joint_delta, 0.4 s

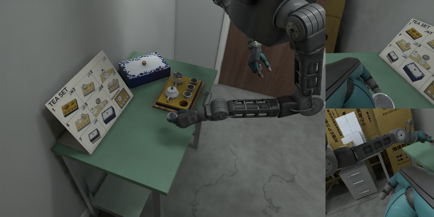R joints -40 48 -79 132 -73 -28 113, -68 66 172, -27 75 -60, 94 34 0, 39, tips 15 10 124, 15 84 126, 6 44 74, -10 40 66. L joints -17 20 -19 110 21 -25 58, 456 91 99, 28 -77 -57, -94 -34 0, 24, tips 15 -19 124, 15 -72 125, 6 -44 63, -11 -43 56. Torso joints 474. Base. Camera 810 802 970, -27 -64 -72, -92 40 0

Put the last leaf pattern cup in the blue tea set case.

Rt500500500i500500500m500500500r500500500 L470539412546519513460485t501483497i503516497r500500500 B500500500
